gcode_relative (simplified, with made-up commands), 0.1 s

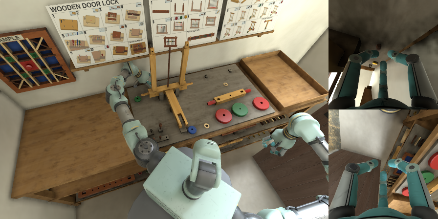R 475 -229 986, 1 0 -100, 72 70 0, 28, tips 0 -22 147, 19 11 146, -19 11 146. L 546 600 859, 50 -36 -79, -9 88 -46, 24, tips 0 20 147, 17 -10 147, -17 -10 147. Base. Camera -107 29 1780, 46 32 -83, 59 -80 2

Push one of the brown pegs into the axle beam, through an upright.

T1 G91 G1 X0.0 Y0.0 Z0.0 A0.0 B0.0 C0.0 S28.2
T2 G91 G1 X-1.5 Y-2.5 Z0.8 A1.4 B-1.4 C-3.1 S23.6
